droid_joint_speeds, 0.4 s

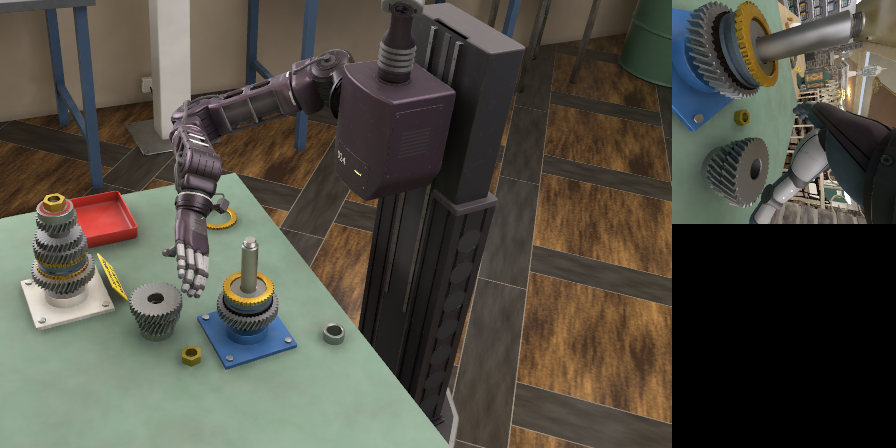R joints 61 31 -70 114 48 -53 -20, 499 59 122, 58 9 -81, 0 99 11, 81, tips 13 -31 88, 18 110 90, 4 111 91, -11 111 88, -26 106 69. Torso joints 589. Base. Camera 846 1045 992, -46 -68 -58, -86 50 10

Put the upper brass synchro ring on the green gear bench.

[0.11, -0.11, 0.12, -0.19, 0.65, -0.20, 0.19, 0.00, 0.000, 0.000, 0.000, 0.000, 0.000, 0.000, 0.000, 0.000, 0.000, 0.000, 0.000, 0.000, 0.000, 0.000, 0.000, 0.000, 0.000, 0.000, 0.000]
